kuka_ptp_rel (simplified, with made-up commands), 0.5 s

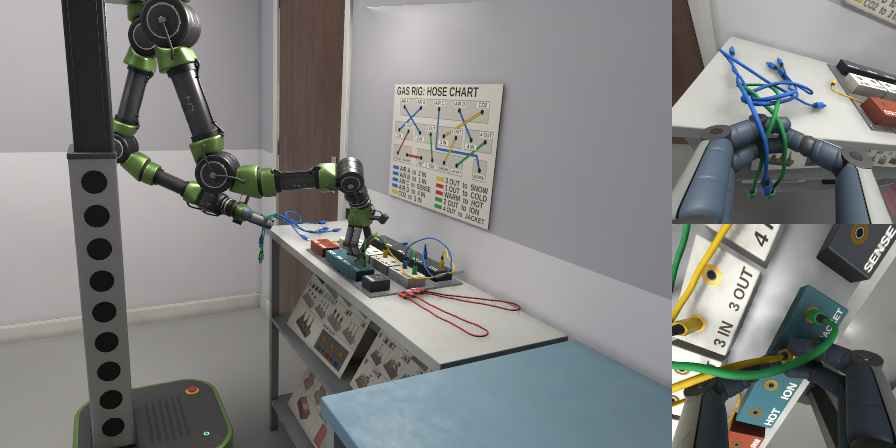R joints 26 11 86 27 -78 118, 532 -407 899, -6 -12 -99, -83 -55 12, 2, tips 0 -10 129, 12 12 131, -12 6 129. L joints -26 -26 94 114 -26 -6, 426 38 890, 90 -17 -40, -10 -98 19, 0, tips 0 4 129, 12 -2 131, -12 -3 130. Torso joints 744. Base. Camera -108 -1627 1334, 41 88 -24, 91 -41 3

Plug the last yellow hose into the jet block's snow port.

R: PTP_REL {A1 0.95, A2 -9.46, A3 8.14, A4 5.58, A5 13.80, A6 -9.76}
R: GRIP(0.0)
R: SET_index({index_x 0.0, index_y -1.1, index_z -0.1})
L: PTP_REL {A1 0.03, A2 0.04, A3 -0.04, A4 -0.05, A5 -0.03, A6 0.05}
